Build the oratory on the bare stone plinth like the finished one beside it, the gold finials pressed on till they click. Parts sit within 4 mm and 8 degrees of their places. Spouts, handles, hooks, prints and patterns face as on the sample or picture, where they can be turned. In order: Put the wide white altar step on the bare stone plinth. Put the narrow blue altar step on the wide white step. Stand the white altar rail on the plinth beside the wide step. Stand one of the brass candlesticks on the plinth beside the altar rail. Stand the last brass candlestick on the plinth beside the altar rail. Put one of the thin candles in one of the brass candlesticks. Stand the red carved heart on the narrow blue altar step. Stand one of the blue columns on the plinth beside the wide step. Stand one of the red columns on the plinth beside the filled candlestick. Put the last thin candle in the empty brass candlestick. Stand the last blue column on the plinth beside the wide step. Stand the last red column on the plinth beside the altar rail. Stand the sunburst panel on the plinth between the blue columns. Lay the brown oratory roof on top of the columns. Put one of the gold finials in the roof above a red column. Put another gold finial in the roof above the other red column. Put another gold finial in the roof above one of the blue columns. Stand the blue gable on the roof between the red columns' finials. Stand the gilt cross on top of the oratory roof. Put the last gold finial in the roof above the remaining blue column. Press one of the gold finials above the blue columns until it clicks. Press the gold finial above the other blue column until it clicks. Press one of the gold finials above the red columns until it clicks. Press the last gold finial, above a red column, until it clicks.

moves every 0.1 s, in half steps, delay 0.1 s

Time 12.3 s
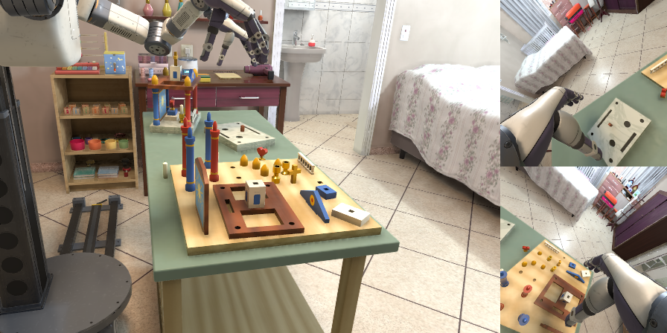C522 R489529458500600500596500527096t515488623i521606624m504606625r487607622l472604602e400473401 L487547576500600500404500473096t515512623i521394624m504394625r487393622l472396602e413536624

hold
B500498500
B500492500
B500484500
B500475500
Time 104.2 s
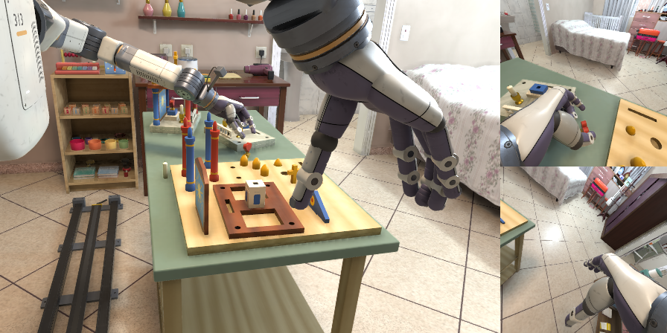C522 R525542328500600500596500527096t515488623i521606624m504606625r487607622l472604602e436486271 L498593534556576468450500413030t515485624i515423625m506456574r490460566l478461560e380533539

hold
hold
hold
hold
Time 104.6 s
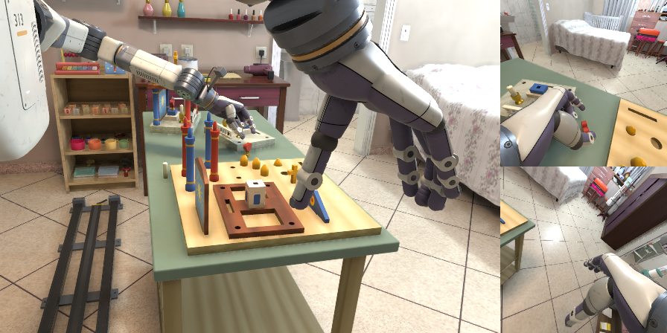C522 R525542328500600500596500527096t515488623i521606624m504606625r487607622l472604602e436486271 L498593534556576467450500413030t515485624i515423625m506456574r490460566l478461560e380533539

hold
hold
hold
hold
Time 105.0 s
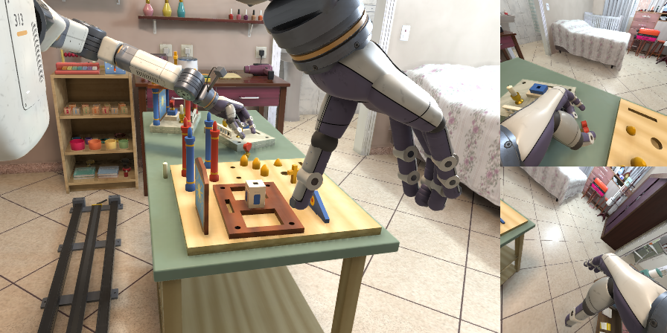C522 R525542328500600500596500527096t515488623i521606624m504606625r487607622l472604602e436486271 L498593534556576468450500413030t515485624i515423625m506456574r490460566l478461560e380533539

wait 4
Lt500502500i500497501m500500502
Lt500509501i502488501m499497517
Lt500519500i505482501m498480539
Lt500524499i506478499m499456546
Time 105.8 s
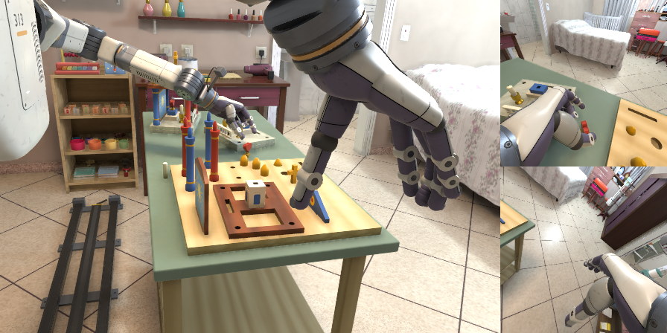C522 R525542328500600500596500527096t515488623i521606624m504606625r487607622l472604602e436486271 L498593534556576468450500413039t515490625i516415626m506456585r490460566l478461560e380533539

Lt500519498i506486499m501446533
Li504491498m502459513
Lm501476501
hold
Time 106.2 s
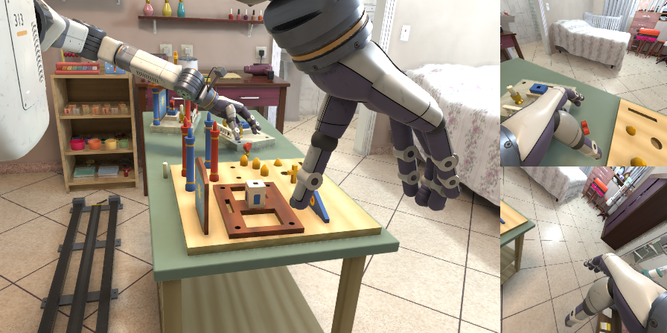C522 R525542328500600500596500527096t515488623i521606624m504606625r487607622l472604602e436486271 L498593534556576468450500413096t515512623i523395625m506398627r490460566l478461560e380533539

hold
L500500500501504501500t500494501i500503501m500502499
L501500501504510504500t500484501i500512501m500512499
L503500503506520509500t500485501
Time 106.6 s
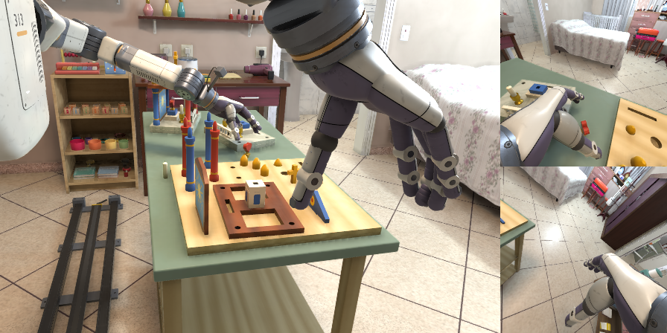C522 R525542328500600500596500527096t515488623i521606624m504606625r487607622l472604602e436486271 L498593534555577467449500414096t515508624i523397625m506396625r490460566l478461560e380532539

L504500501507526510500t500488500i500510499m500512500
L504498501510532510500t500488500i501509499m500513500
L504500499510536510500t500486500i500511500m500512500
L506500500511538512500t500486500i500513500m500512500
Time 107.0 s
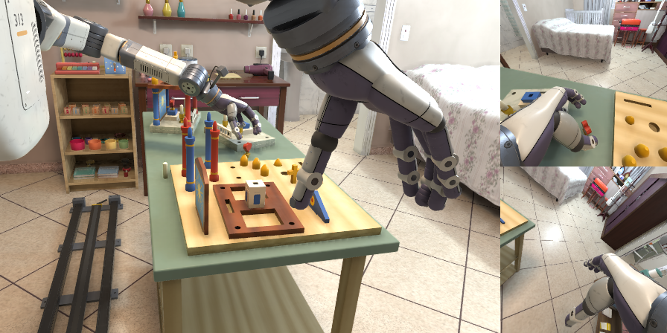C522 R525542328500600500596500527096t515488623i521606624m504606625r487607622l472604602e436486271 L498593534541583461431500427058t515488624i524414625m506415625r490460566l478461560e382530540

L506502500513538510500t500489500i500513500m500512500
L504502499513538510500t500497500i500511500m500511500
L503502497514538509500t500498500i500501500m500501500r500499499l501500499
L504500499515538510500t500498500i500503500m500503500r500499500l501500500
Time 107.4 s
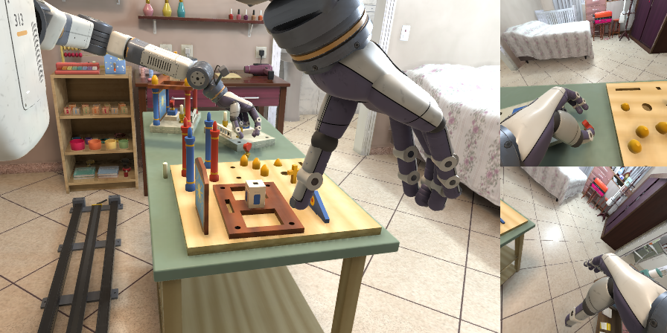C522 R525542328500600500596500527096t515488623i521606624m504606625r487607622l472604602e436486271 L499594534527588460417500445037t515479625i524427625m506427625r490460566l478461560e385529540

L504500499515538507500i500501500m500501500
L504502499515538507500t500497500i500503500m500503500r500500498l500500498
L503502497517538506500i500501500m501500500r500500501l500501500
L503502497517538503500t500495499i500502500m500502500r500500499l500500499
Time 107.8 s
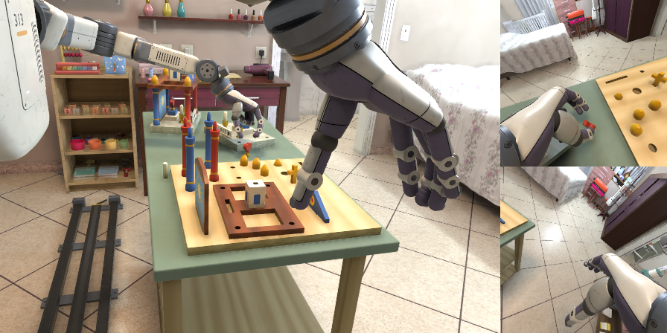C522 R525542328500600500596500527096t515488623i521606624m504606625r487607622l472604602e436486271 L499594534512593465405500468033t515477625i524428625m506428625r490460565l479461559e389530539

L503500497517538503500t500501500i500501500m500501500r500500502l500500501
L501502499517538503500r500500501
L503502497516536502500
L503502497517536500500t500501500
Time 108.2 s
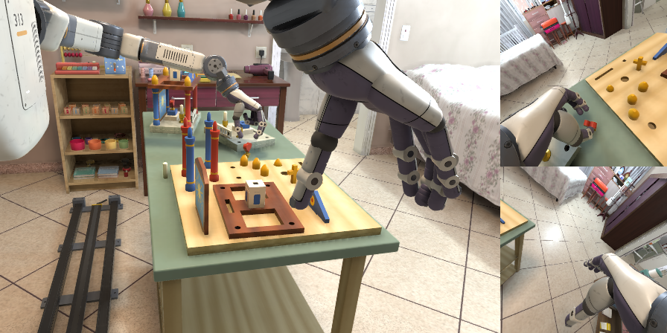C522 R525542328500600500596500527096t515488623i521606624m504606625r487607622l472604602e436486271 L499594534501597475400500497032t515477624i524430625m506429625r490460566l478461559e395532538

L501502496518538499500
L501502496517538497500e517498497
L500502497516536496500
L501502499516536496500
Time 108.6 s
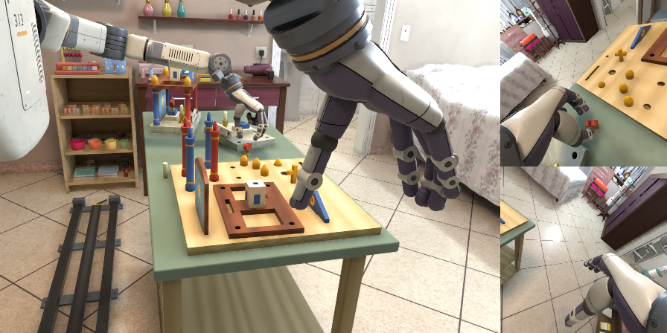C522 R525542328500600500596500527096t515488623i521606624m504606625r487607622l472604602e436487271 L499595533497599487403500522032t515477624i524430625m506429625r490460566l478461559e398532538

L500504497516536496500
L500504497513534496500
L500506497511528495500
L500506497509520494500
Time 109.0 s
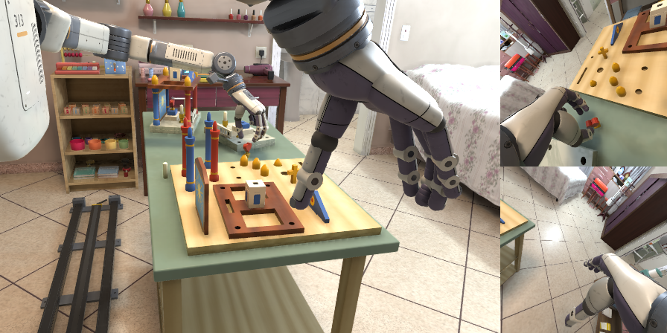C522 R525542328500600500596500527096t515488623i521606624m504606625r487607622l472604602e436487271 L499596533499600497410500544032t515477624i524430625m506429625r490460566l478461559e400533537

L500506497506514497500
L500504500503508500500
hold
hold
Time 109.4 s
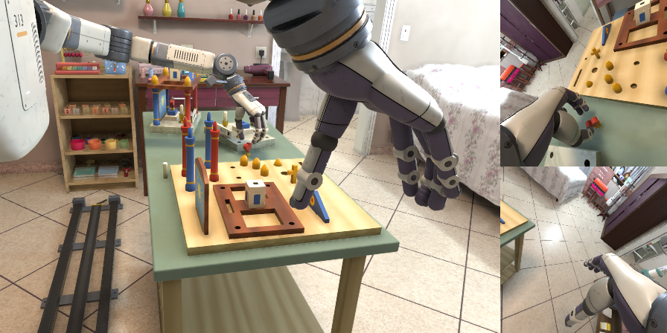C522 R525542328500600500596500527096t515488623i521606624m504606625r487607622l472604602e436487271 L499597533499600500413500550032t515477624i524430625m506429625r490460566l478461559e401534537

hold
L499508499500502500500t500495500i500505500m500504500
L497518500501504499500
L497526500t500495500i500505500m500505500
L499526501t500496500i500505500m500505500
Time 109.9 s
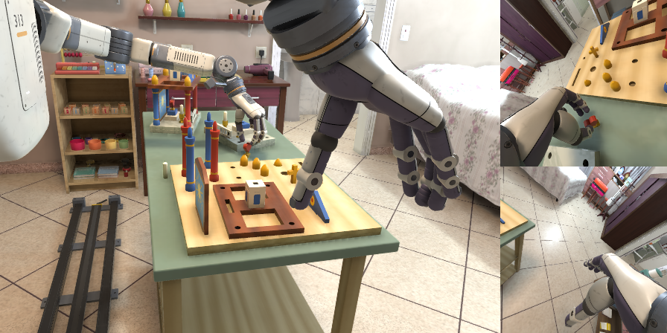C522 R525542328500600500596500527096t515488623i521606624m504606625r487607622l472604602e436487271 L499599533500600500414500551024t515473624i524434625m506433625r490460566l478461559e401535536

L500522500t500496500i500505500m500505500
L500516500t500496500i500505500m500505500
L500508500t500496500i500505500m500505500
Lt500496500i500505500m500505500
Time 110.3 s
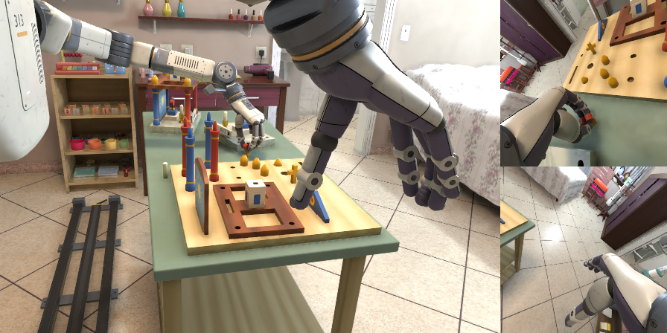C522 R525542328500600500596500527096t515488623i521606624m504606625r487607622l472604602e436487271 L499603533500600500414500552013t515468624i524440625m506439625r490460566l478461559e401537536

Lt500496500i500505500m500505500
Lt500501500i500501500m500505500
Lt500495498i500502499m500501499r500500499
L500494500r500500497l501500498
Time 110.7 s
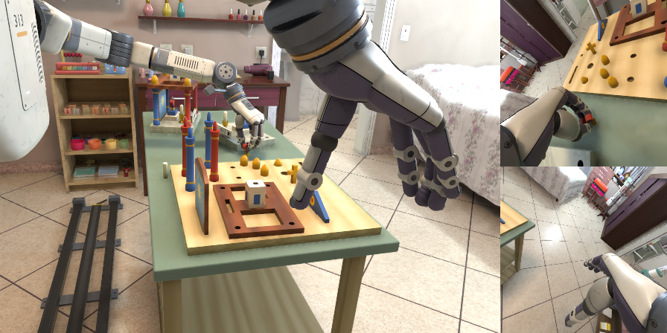C522 R525542328500600500596500527096t515488623i521606624m504606625r487607622l472604602e436487271 L499603533500600500414500552010t515468625i524443626m506443626r490460566l478461559e401537536

L500480500t500492498i499503499m500501499
L500460506499496499500r500500497l501500497
L500442517499490499500t501495499m500503499r500499498
L497438531500478500500
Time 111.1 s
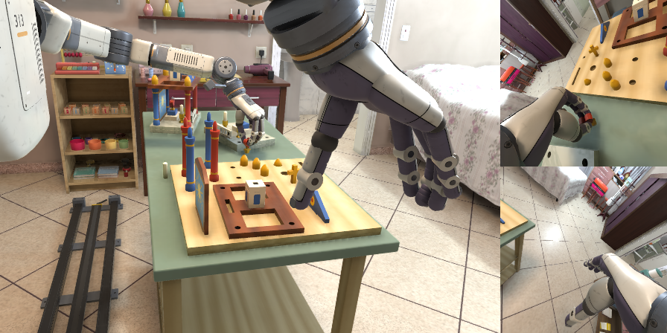C522 R525542328500600500596500527096t515488623i521606624m504606625r487607622l472604602e436487271 L499596534501600500413501549009t515466624i523443626m506442626r490460562l479461557e400534537

L496446545500468500500r500499498l500499499
L493462554500462500500e479472510
L493472556500462500500
L493480556500462500500
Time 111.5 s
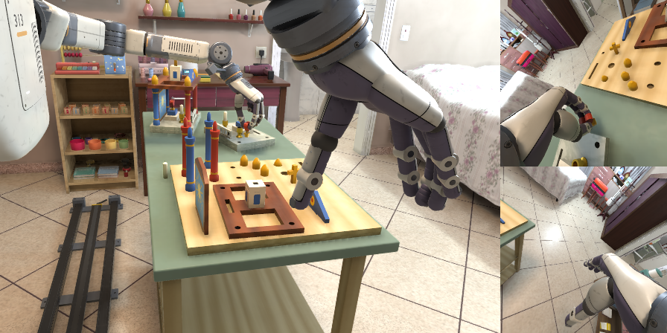C522 R525542328500600500596500527096t515488623i521606624m504606625r487607622l472604602e436486271 L498587544500600500404500527009t515466624i523443626m506442625r490459561l479460555e396529539

L495484555500460500500
L493486556500460500500
L493488556500460500500
L493490556500462500500
